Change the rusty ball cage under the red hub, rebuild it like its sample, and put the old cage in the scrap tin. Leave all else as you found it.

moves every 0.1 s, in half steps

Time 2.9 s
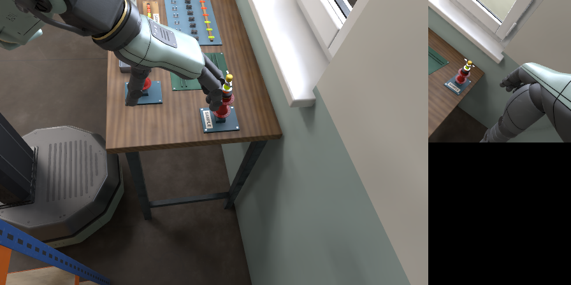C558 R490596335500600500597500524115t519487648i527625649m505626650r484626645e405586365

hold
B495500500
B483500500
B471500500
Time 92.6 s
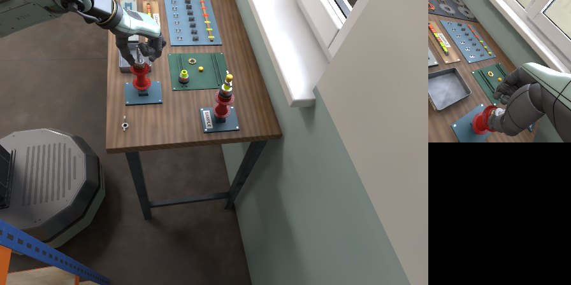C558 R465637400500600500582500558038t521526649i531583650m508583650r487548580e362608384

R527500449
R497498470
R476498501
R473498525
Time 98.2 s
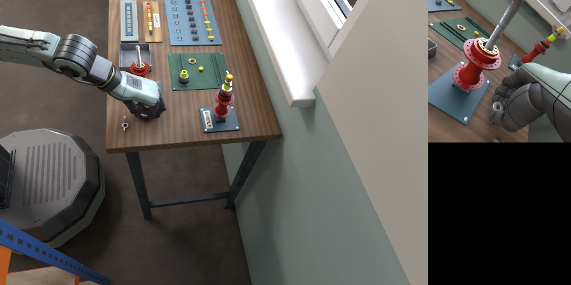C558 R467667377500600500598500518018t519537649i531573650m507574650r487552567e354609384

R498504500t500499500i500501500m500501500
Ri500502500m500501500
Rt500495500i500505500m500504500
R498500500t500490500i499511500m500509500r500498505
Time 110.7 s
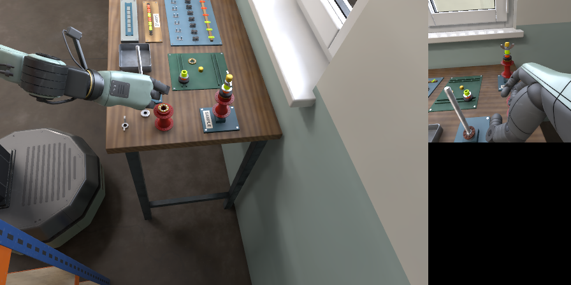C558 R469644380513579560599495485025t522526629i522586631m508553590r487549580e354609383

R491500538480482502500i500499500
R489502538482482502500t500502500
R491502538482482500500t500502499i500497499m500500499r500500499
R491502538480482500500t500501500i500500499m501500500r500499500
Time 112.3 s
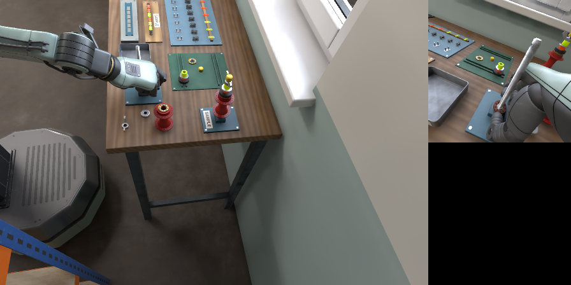C558 R464663398496595531598498518022t522528629i522585630m508553590r487548580e352609385

hold
Rt500502500i500498500
Rt500505500i500495500
Rt500509500i501492500
Rt500510500i501490501
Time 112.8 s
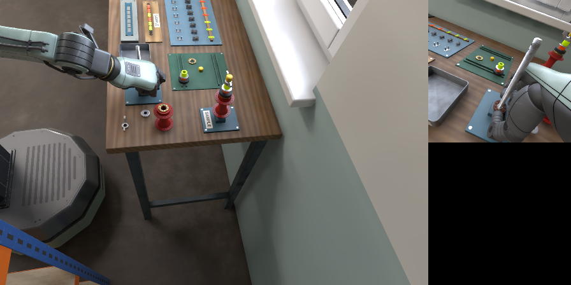C558 R464663398496595531598498518015t522533629i523580630m508553590r487548580e352609385

Rt500499499i500499499m500500499r500500499
Rt500500498i500500498m500500496r500500497
R500498500t501502497i501498497r500500496
R500482500t501505499i501495499m500500496r500500496
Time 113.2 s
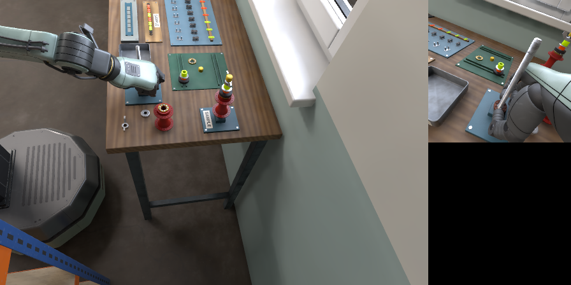C558 R464663398496595531598498518011t522535628i524577629m508553587r487548577e352609385

R500462500t501504499m500500496r500500496
R500444500t500503500i500497500m500500496r500500497
R500434500t500502500i500498500m500500496r500500497
R500430500t500502499m500500496r500501497
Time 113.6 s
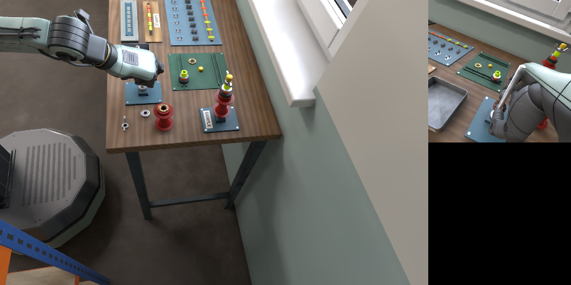C558 R463652398497595531598498518011t522535629i524576630m508553582r487548573e352609385

R502430500i500498499
R502430500t500503498i500497498m500501498r500501498
R500430500t500504498i501496498m500501498r500501498
R500430500m500501498r500501498
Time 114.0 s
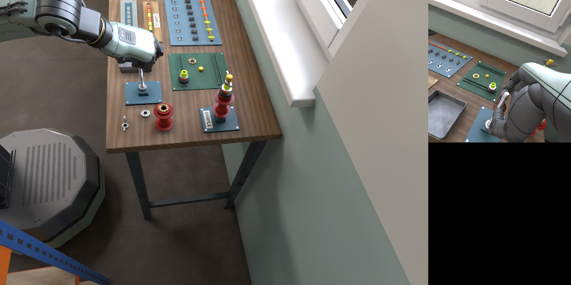C558 R464636398497595531598498517011t522535628i523577630m508554578r487550570e355609384

R500430500t500505498i501495498m500500498r500501498
R500440500r500501498
R500456500t501506498i501494498m500500499
R502476500t501505498i501495498
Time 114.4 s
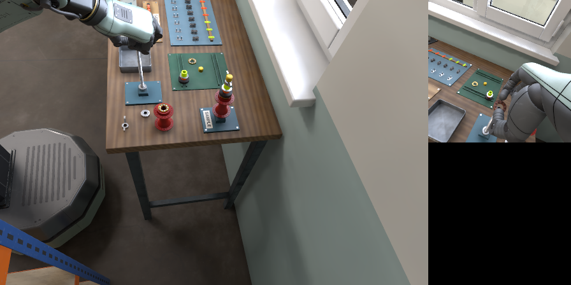C558 R463623398497595531598498517011t522535628i524576630m508554576r487551567e360608383

R500492500t500503499i500497499
R500500500500500500500t500502499m500500502r500500502
R500500500m500499503r500499503
R500498500t501502499m500499503r500499503
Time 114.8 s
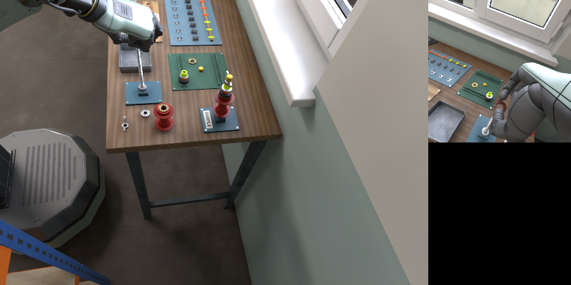C558 R464623398497595531598498518011t522535629i523576630m508553578r487551569e360608383

R504480502
R514468506500498500500
R546488513500492500500
R576522520500488500500
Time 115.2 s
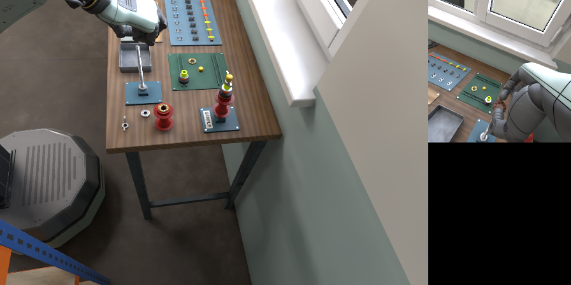C558 R468619400496595531598498520011t523535629i523576630m508553579r487550571e367607382

R589542526500486500500m500500501r500500501
R589552526500486500500t500503499i501496499
R587554524500488498500t500504498m500500499r500500499
R585554524500488498500i501495498m500501497r500501497
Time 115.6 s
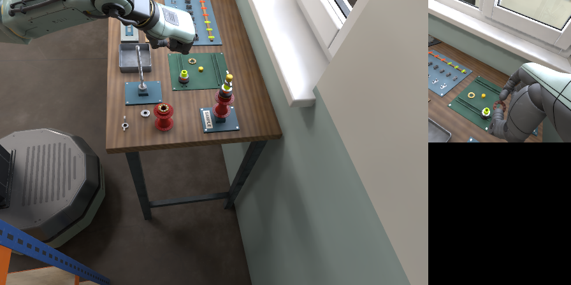C558 R487629405492595530595499530010t522535629i524576631m508553580r487550571e383603382

R581552524500488498500t500505498
R579550522500490496500t501506498i501494497m500501498
R568550521500492496500m500500498r500501499
R556554517500492498500
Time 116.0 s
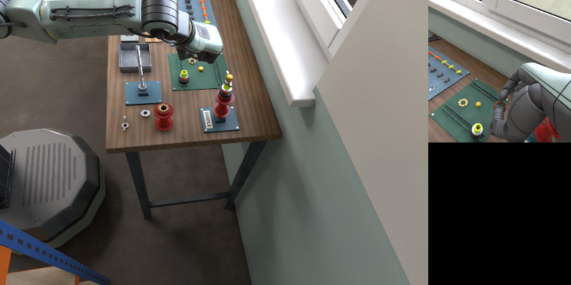C558 R504641411489595529592499539011t522535629i524576630m508554577r487551568e398595382

R548558513500494498500
R536568509500496498500
R522580506
R510584502500500496500
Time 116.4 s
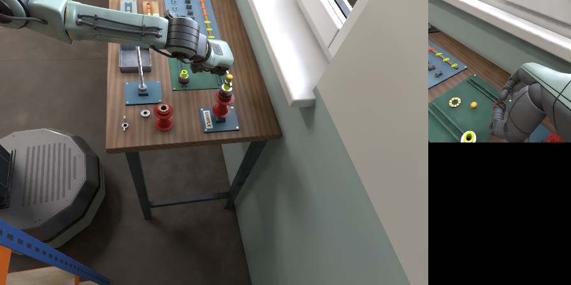C558 R512655413488595529590499543011t522535629i524576630m508554576r487552568e409589383

R502580500
R500568500
R500546500
R500524498
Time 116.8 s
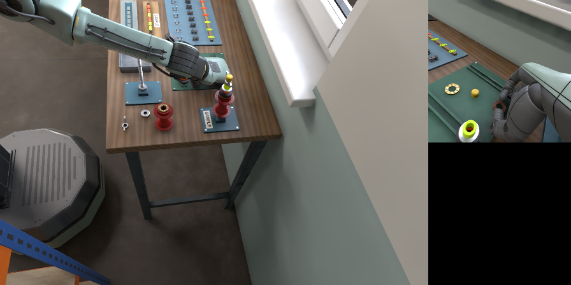C558 R512669413489595530590497543011t522535629i524576630m508554576r487552568e414584382

R498510498r500500499
Rt500504499i500496499
Rt500503499i500497499m500500502r500499501
Rm500500503r500499503
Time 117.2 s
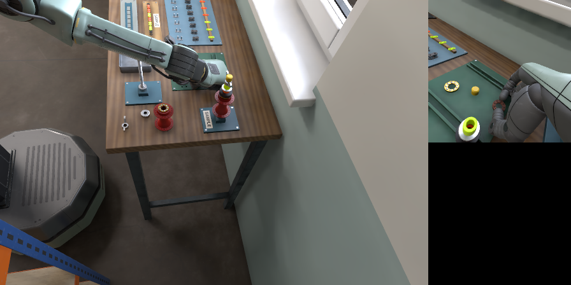C558 R512670413489595529591497542010t523535629i523576630m508554576r487552567e414584382

Rt500501499i500498499m500500501r500499501
Rt500501500i500499500m500500498r500501499
Rt500499500i500501500r500501498
hold
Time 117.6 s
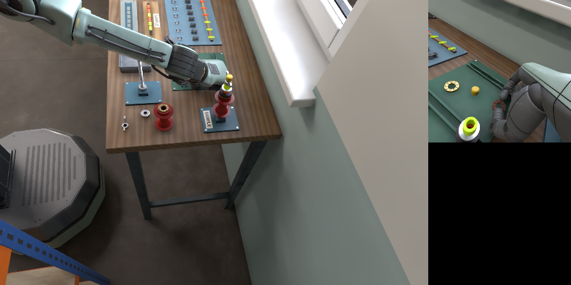C558 R512671413489595529591497542011t523535629i523576630m508554576r487552568e414584382

Rt500498500i500502500
Rt500498500i500502500
Rt500495500i499506500
Rt500494500i499509500m500499506r500498505
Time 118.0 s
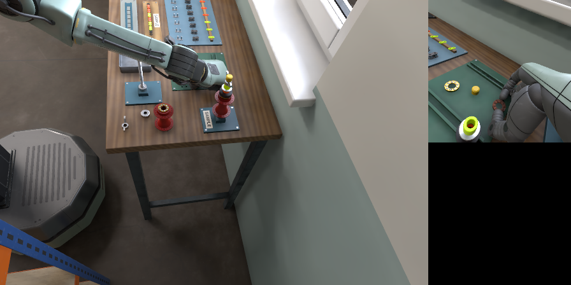C558 R512671413489595529591497542015t523532629i523579630m508554576r487552567e414584382

Ri499507500m500498509r500499506
Ri500503500m500499510r500499506
R500490500m500500507r500499506
R500474500m500501505r500498505
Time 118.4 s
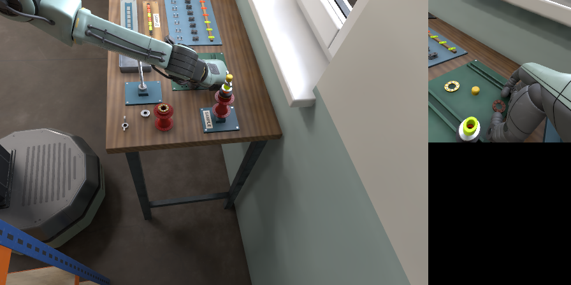C558 R512670413489595529591497542022t522528629i523586630m508552587r487550575e413585382

R500456502i500499500r500499505
R498440504500504502500
R498434504500508502500r500500501
R494454508500516500500
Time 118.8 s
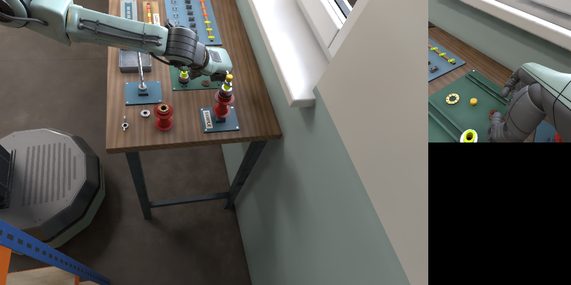C558 R512658413490595529592497539022t522528629i523585630m508553589r487549580e407590383

R492480512500528500500
R490496516500534500500
R490500518500536500500
R490502516500536500500
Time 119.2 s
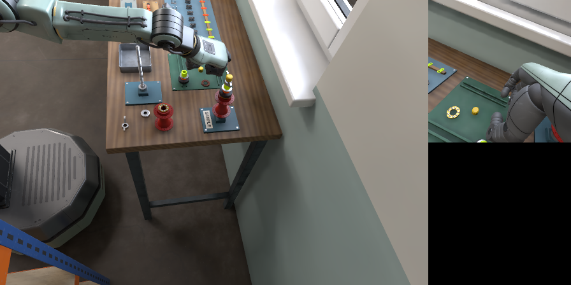C558 R510655417497595531599498516022t522528629i523585630m508553589r487549579e397596387

R490500516500536500500
R490500516500536500500
R490502518500536500500
R490502518500534500500
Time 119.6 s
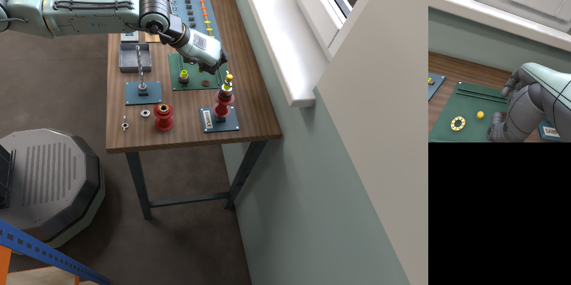C558 R509655420506595531599498489022t522528629i523585630m508553589r487549579e389600391

R490500518500534500500
R490498518500536500500
R488502516500536500500
R490500516500536500500
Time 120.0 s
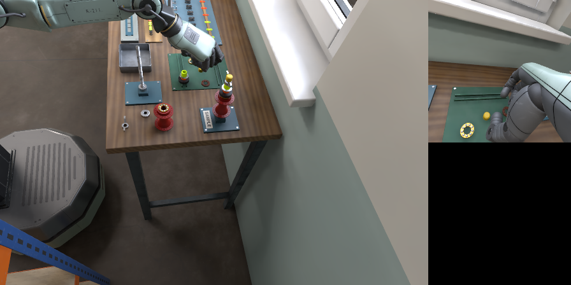C558 R507655424514595528593498463022t523528629i523585630m508553589r487549579e385601394

R492500518500536500500
R492500518500536500500
R490502518498536502500
R490500518498536502500
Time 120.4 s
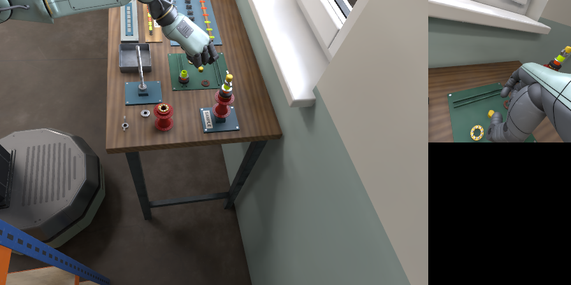C558 R505655427521595523579498439022t522528629i523585630m508553589r487549579e386601399

R490500518500536500500
R492500518500534500500
R492500520500534500500
R490500520500536502500
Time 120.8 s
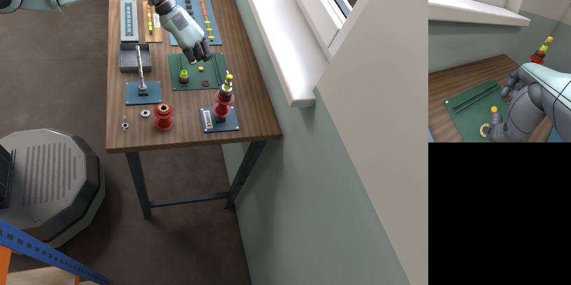C558 R503655431527595517560497420022t523528629i523585630m508553589r487549579e389598406

R492500518500536502500
R492500518500536500500
R490500518500536500500
R492500518500534502500
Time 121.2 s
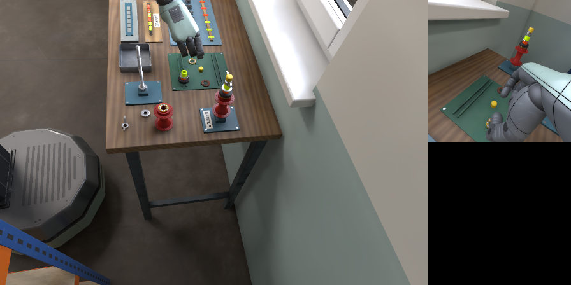C558 R501655435531595509536498407022t523528629i523585630m508553589r487549579e395593413

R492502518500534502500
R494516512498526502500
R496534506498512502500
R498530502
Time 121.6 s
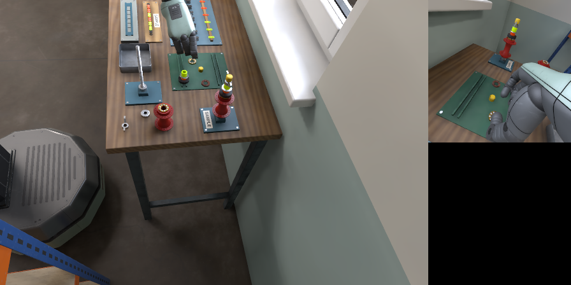C558 R500659437531595503518497402022t523528629i523585630m508553589r487549579e403585420

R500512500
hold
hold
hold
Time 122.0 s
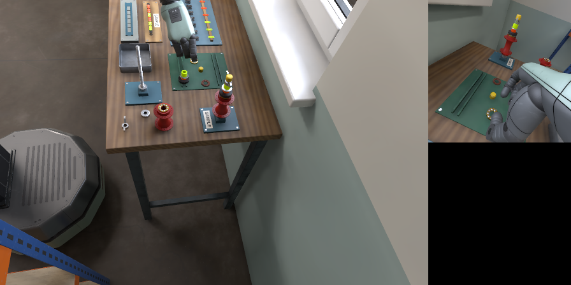C558 R500661437531595503518497402022t523528629i523585630m508553589r487549579e403585421

hold
R508500502500492500500
R518500506500484498500
R528500509500474500500
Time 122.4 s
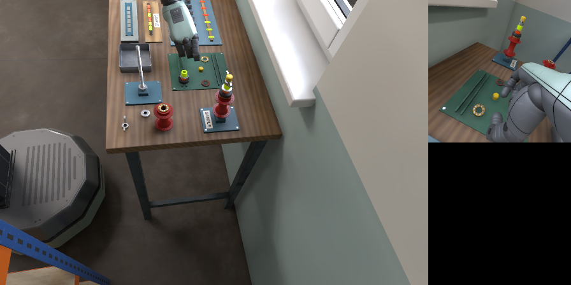C558 R502661438531595505524497403022t523528629i523585630m508553589r487549579e403585420

R536502511502466500500
R540506511502464500500
R536512509500466498500
R522526508500478498500
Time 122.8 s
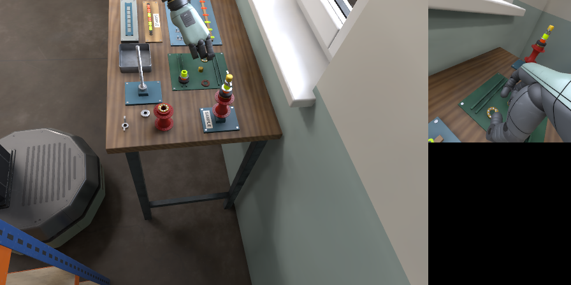C558 R510662441528595512548497412022t523528629i523585630m508553589r487549579e404586418

R506540502
R500540500
R500530502
R498516500
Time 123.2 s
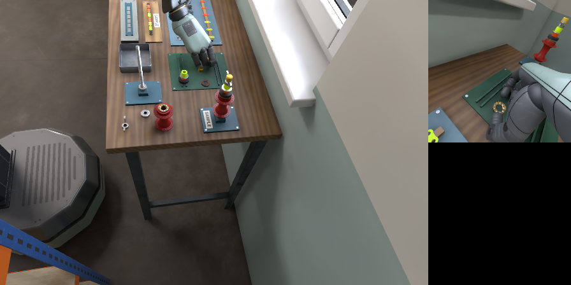C558 R511670441528595513550497414022t523528629i523585630m508553589r487549579e408582419

R500504500
hold
hold
Rt500502500i500499500
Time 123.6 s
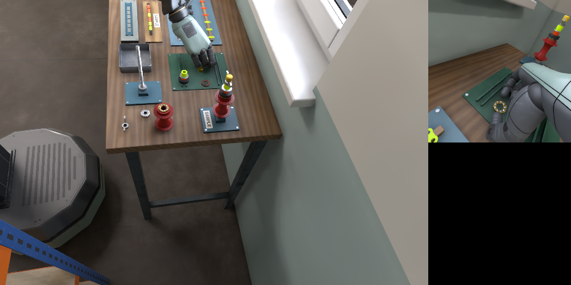C558 R511671441528595514550497414022t523528629i523585630m508553589r487549579e408582420

Rt499505500i500495500
Rt500508500i501492500
Rt500510500i501490500
Rt500500499i500499499
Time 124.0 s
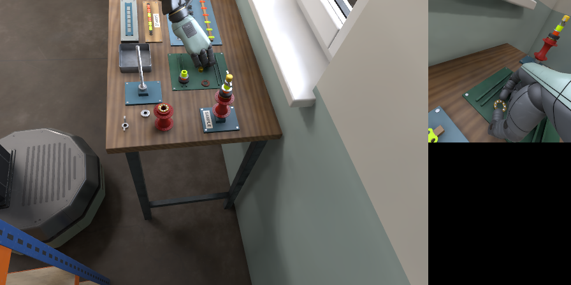C558 R511671441528595514550497414010t522535629i523577631m508553589r487549579e408582420

Rt500501499i500499499m500500497r500500497
R500498500t501503498i501497498m500500496
R500480500i501496499m500500496r500500496
R498464498t501505499i501495499m500500496r500500497
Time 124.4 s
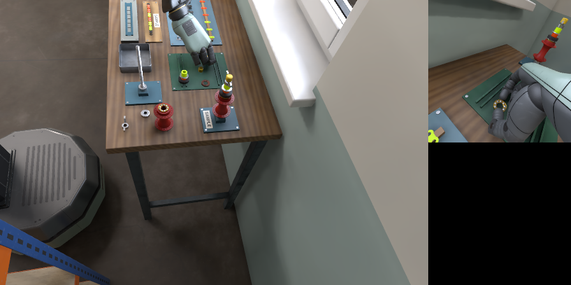C558 R511668441528595514550497414010t523535628i524577630m508553585r487549575e407583419

R494460492500494500500m500500496r500500497
R486466486500488500500t500505498i501495498m500500496r500500497
R482470482500486500500t500506498i501494498m500500496r500501497
R480470480500486500500m500500496r500501497
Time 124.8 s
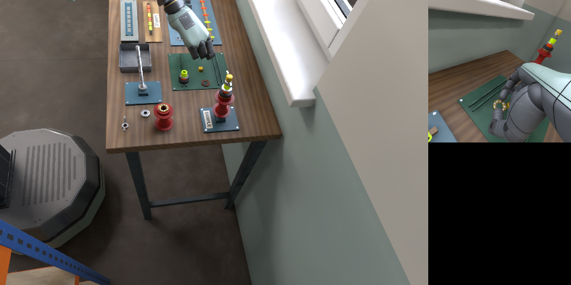C558 R508660438527595516557497418010t523536629i524576630m508553580r487549572e398591413

R475468477500482500500m500500497r500501497
R469468471500476500500m500501497r500501497
R465468467500474500500
R461464463500470500500r500501498
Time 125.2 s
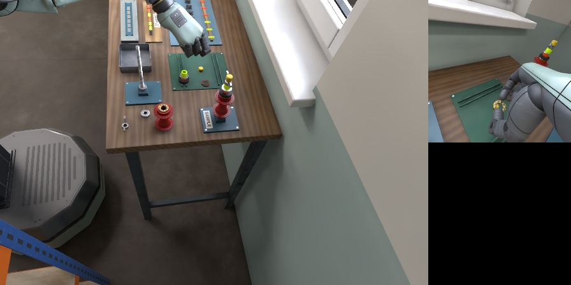C558 R500653432523595520571497430010t523536629i524576631m508554576r487551568e386600404

R457458457500466500500
R455456455500464500500
R453454455502464500500
R453454457502464500500
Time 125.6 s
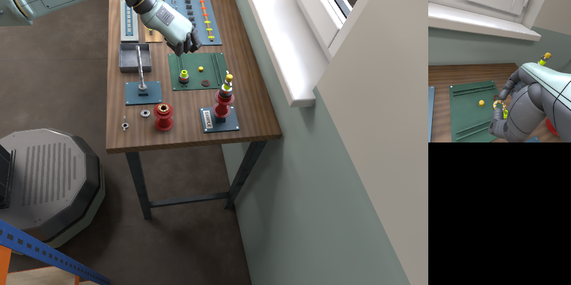C558 R490643422517595526587498452010t523536629i524576631m508554576r487551567e372605394

R453454455500464500500
R453454455500464500500
R453456455500464500500
R453456457500464502500
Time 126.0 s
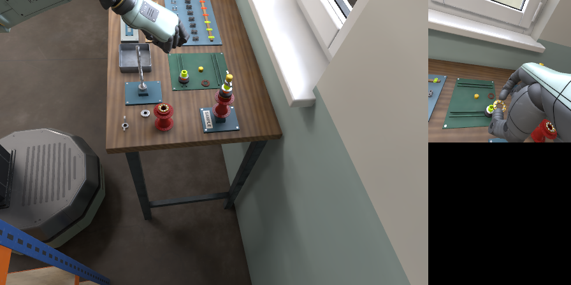C558 R479633412510595530597497477010t523536629i524576631m508554576r487551567e363608388

R453456455500464502500
R455454455500464502500
R455456455500462502500
R455460457500462502500
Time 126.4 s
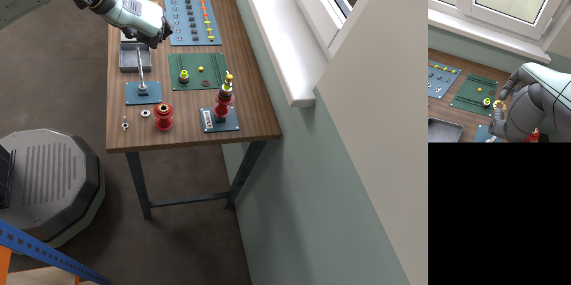C558 R469623403502595531600496505010t523536629i524576631m508554576r487551567e360608385

R457468459500466502500
R473498475500480502500
R492528490
R500528500500498504500
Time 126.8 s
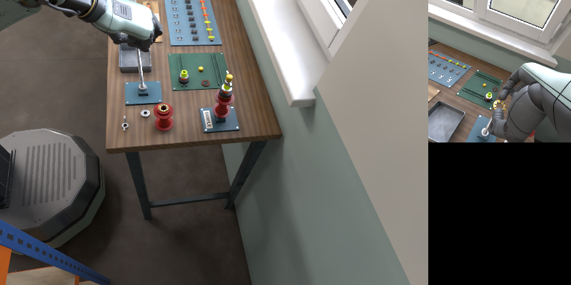C558 R464623398497595531598497518010t523536629i524576631m508554576r487551567e360608383

hold
hold
hold
R498512498
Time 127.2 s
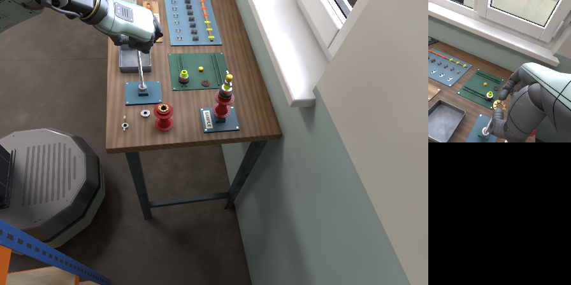C558 R464624398497595531598498518010t523536629i524576631m508554576r487551567e360608383

R498526498
R498544498
R500556500
R500570500
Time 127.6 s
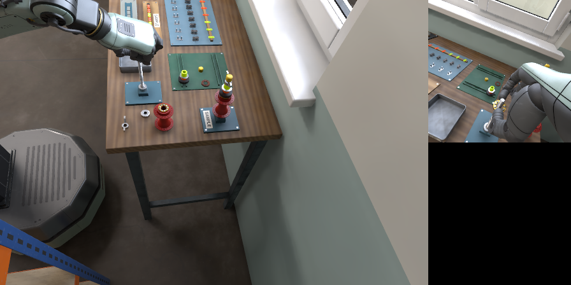C558 R464635398496595531598498518010t523536629i524576631m508554576r487551567e357608384

R500580500
R500584500
R498584500
R498582500
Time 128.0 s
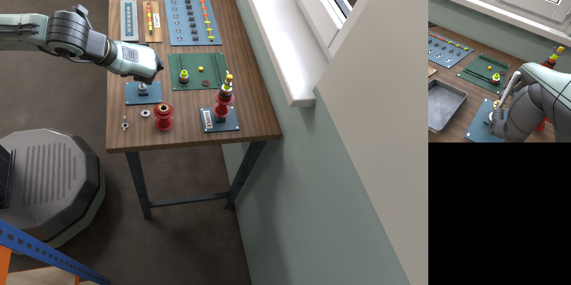C558 R463653398496595531598498518010t523536629i524576631m508554576r487551567e353609384

R500574500
R500554500
R500532500
R500512498
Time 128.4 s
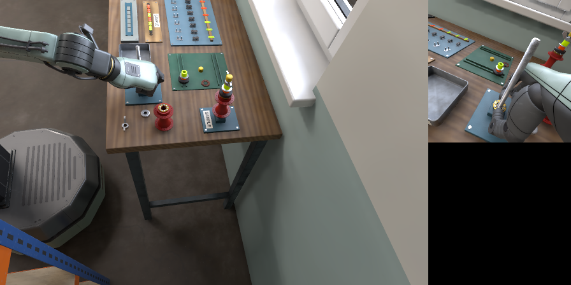C558 R464663398496595531598498518010t523535629i524576630m508554576r487551567e352609385

hold
hold
Rt500505498i500496498
Rt500502499i500499499
Rt500499500i500501500
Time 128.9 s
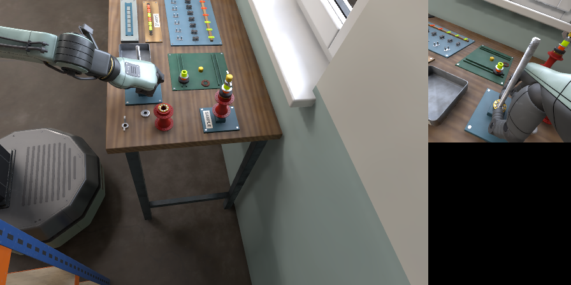C558 R464663398497595531598498518011t523536629i524576630m508554576r487551567e352609385

R500502500
Rt500498500i500501500
Rt500498500i500502500
Rt500496500i500504500
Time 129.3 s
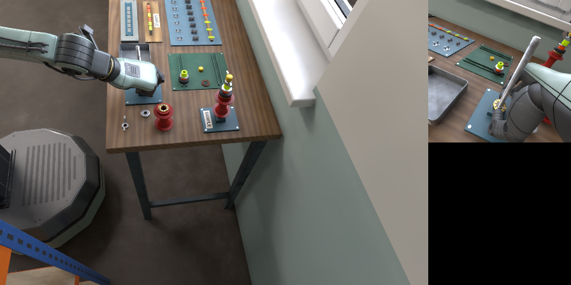C558 R464664398497595531598498518013t523534629i524578630m508554576r487551567e352609385

Rt500494500i499507500m500499504r500499504
Rm500498508r500497507
Ri499503500m500498509r500497508
R500496500m500500507r500499507
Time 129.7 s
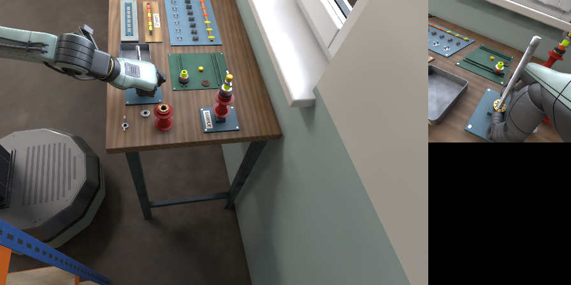C558 R464664398497595531598498518021t523528629i523584630m508552583r487548574e352609385

R500482500m500501505r500500505
R500466500m500501504
R500446500r500500502
R500430500
